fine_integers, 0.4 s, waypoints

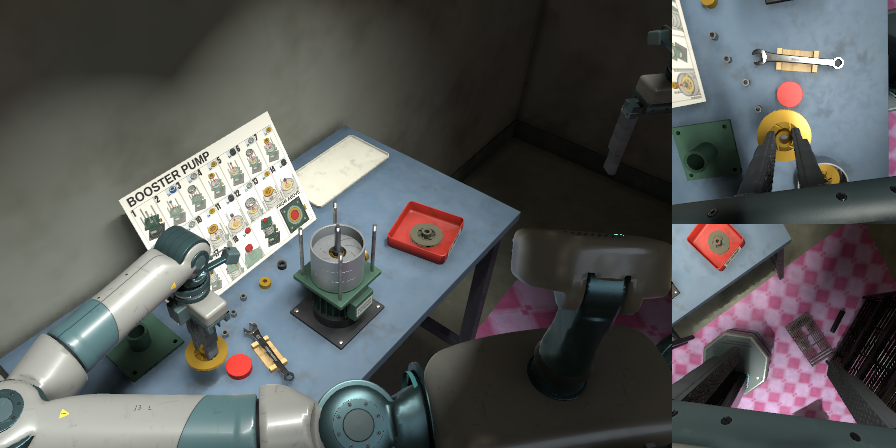R 455 -344 419, 1 0 -100, 0 -100 0, 128. L 394 465 117, 1 0 -100, -76 -66 -1, 23. Base. Camera -313 318 1088, 71 -10 -69, -14 -99 0
45512,-34415,41859,31400,-3,88,12800,39408,46507,11679,-28536,13021,-98,2316,0,0,0

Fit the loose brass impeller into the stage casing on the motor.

45488,-34412,41871,31412,-4,90,12800,42081,35195,23888,-28578,13057,-60,30,-6,0,1
